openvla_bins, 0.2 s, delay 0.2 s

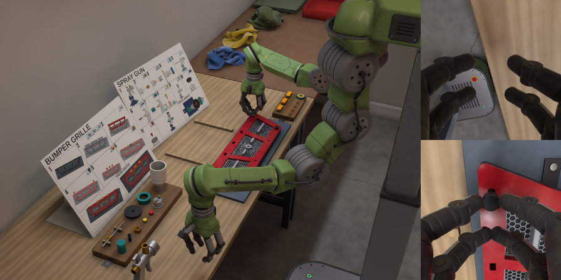R 169 -120 2112, 0 81 58, 91 24 -35, 14, tips 19 -14 146, 18 15 147, -18 6 146, -18 -6 146. L -21 308 1450, 0 81 58, -76 -37 53, 29, tips 18 23 146, 18 -23 146, -18 -23 146, -18 23 146. Base. Camera 1209, 0 -81 -58

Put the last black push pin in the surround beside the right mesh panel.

129 130 129 126 130 129 0 128 129 127 128 126 127 128 127 127 128 129 127 128 128 128 128 128 128 60 128 128 128 128 128 128 128 128 128 128 128 128 128 128 128
